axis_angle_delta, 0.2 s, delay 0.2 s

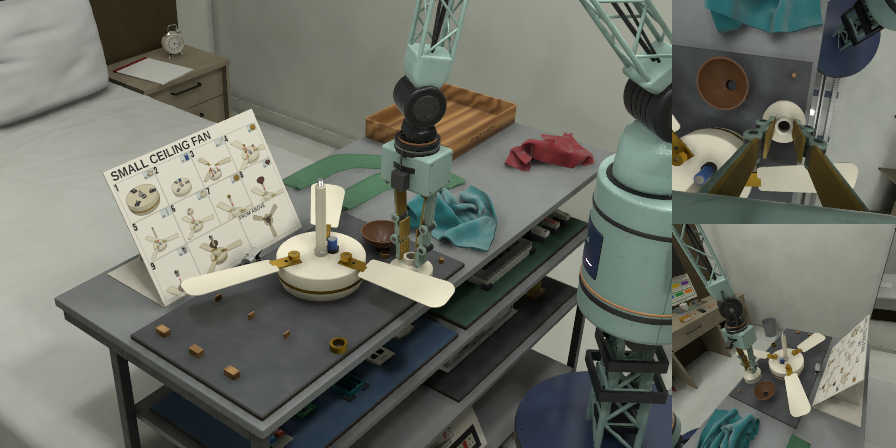R 545 146 889, 0 0 -100, -78 62 0, 34. Base. Camera 627 1719 1885, 4 -86 -51, -100 -5 0

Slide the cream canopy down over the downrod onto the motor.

position: 0.8 0.0 3.7; rotation: -0.12 0.39 0.91 0.1; gripper: 2.1
base: 0.0 0.0 0.0
